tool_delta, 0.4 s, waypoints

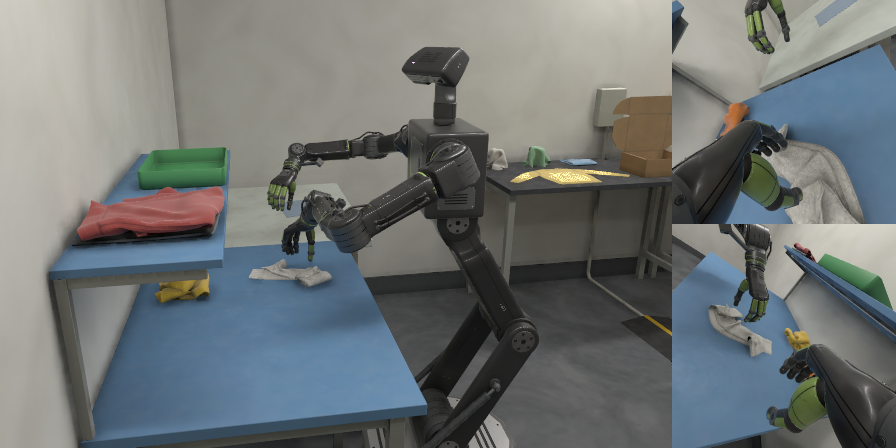R -192 602 2017, -10 97 -23, -34 -25 -91, 51, tips 15 14 124, 21 80 125, 4 80 125, -13 81 121, -28 82 110. L -115 672 1735, -1 100 1, 65 2 -76, 62, tips 15 -8 124, 21 -85 125, 4 -86 125, -13 -86 122, -27 -88 109. Base. Camera 1574, 0 31 95, 100 1 0

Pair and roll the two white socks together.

R500500500500500500499t500500500i500500500m500500500r500500500l500500500 L500506490507500500505t500502500i500498500m500498500r501498500l499497499 B500500500
